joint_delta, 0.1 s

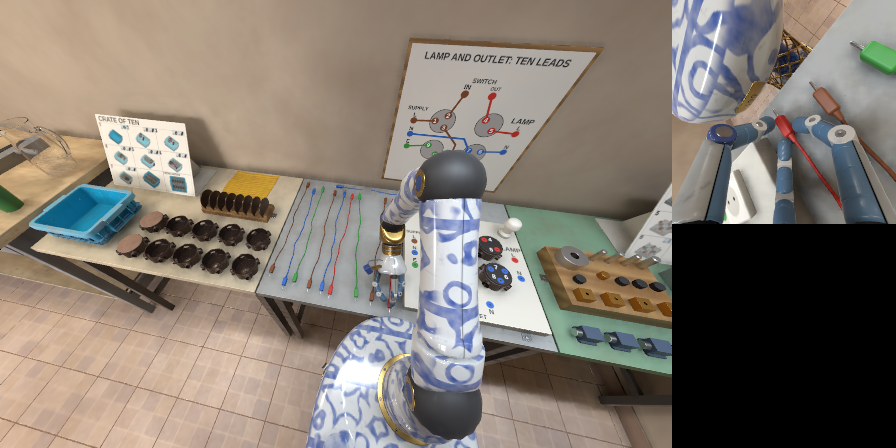R joints -12 41 0 116 0 65 1, 297 50 20, -65 -15 -74, 73 14 -67, 23, tips 0 -20 147, 17 10 147, -16 11 146. Torso joints 518. Base. Head 12 52. Camera 14 166 716, 61 12 -78, 20 -98 0

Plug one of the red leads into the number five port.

R493495502510487495494508t500499500i504505502m495503502 B500500500
